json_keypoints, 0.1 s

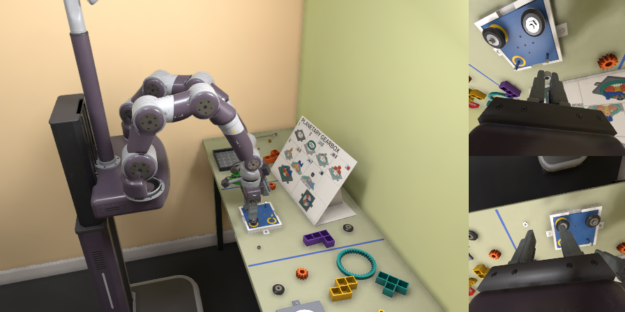R 419 -189 120, 0 0 -100, -1 100 0, 48. L 520 -61 99, 31 -17 -93, 48 88 0, 14. Base. Camera 122 -1259 1040, 19 83 -52, 97 -23 -2
{"right": {"points": [419.5, -189.7, 240.0, 419.5, -223.4, 119.8, 419.1, -155.1, 120.1]}, "left": {"points": [482.2, -41.2, 210.7, 528.1, -46.4, 98.7, 511.7, -76.3, 98.5]}, "base": [0.0, 0.0, 0.000]}

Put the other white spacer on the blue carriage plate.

{"right": {"points": [419.5, -189.5, 240.0, 419.6, -223.3, 119.9, 419.1, -155.0, 120.1]}, "left": {"points": [482.2, -45.1, 194.0, 527.7, -52.1, 82.0, 512.1, -80.1, 82.0]}}
